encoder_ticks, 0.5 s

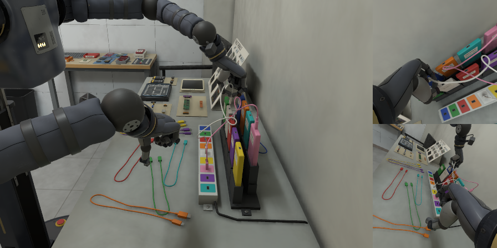R joints 18 57 -23 113 93 -62 -36, 446 -204 913, 0 24 -97, 42 88 22, 44, tips 15 7 120, 15 87 121, 7 43 74, -10 40 66, -21 39 60. L joints 89 28 -100 84 58 -62 67, 654 107 936, -4 0 -100, -100 0 4, 0, tips 18 -38 106, 19 -53 109, 7 -45 63, -10 -43 56, -22 -42 51. Torso joints 704. Base. Camera 536 -781 1265, -3 90 -44, 100 4 1
2254,2691,1787,3331,3103,1341,1634,44,15,7,120,15,87,121,7,43,74,-10,40,66,-21,39,60,3058,2368,906,3001,2709,1346,2808,0,18,-38,106,19,-53,109,7,-45,63,-10,-43,56,-22,-42,51,704,0,0,2048

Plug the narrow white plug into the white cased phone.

2254,2691,1787,3331,3103,1341,1633,44,15,6,120,15,87,121,7,44,73,-10,40,66,-21,39,59,3043,2377,890,3058,2583,1334,2925,0,22,-62,89,25,-30,89,7,-44,63,-10,-43,56,-21,-42,51,704,0,0,2048
